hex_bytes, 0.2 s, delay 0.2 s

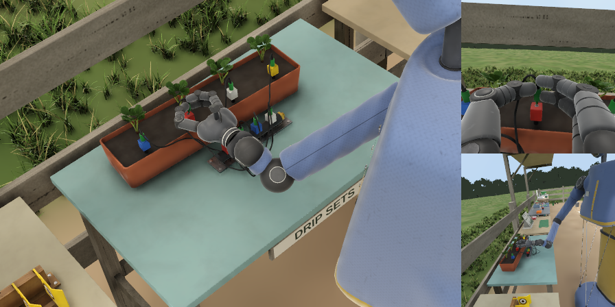R -267 1440 1526, -64 1 77, 77 2 64, 1, tips 0 -14 158, 15 5 160, -15 13 161. Base. Camera 1622, -7 73 67, 99 10 0

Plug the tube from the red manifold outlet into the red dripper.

7CB7F28137FF8047DAFFF8008008008008008008007F07FE800800800
